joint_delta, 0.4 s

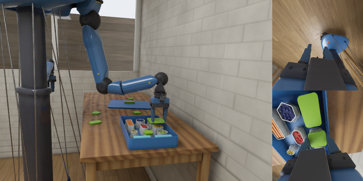R joints 75 8 99 0 -107 -112, 187 -602 82, 1 0 -100, 61 -80 0, 57. L joints 36 -5 119 0 -114 -36, 329 399 108, 0 0 -100, 0 -100 0, 42. Torso joints 788. Base. Camera -833 -949 434, 89 43 -18, 44 -90 4

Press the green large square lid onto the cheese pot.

R515494497497510475490 B500500500
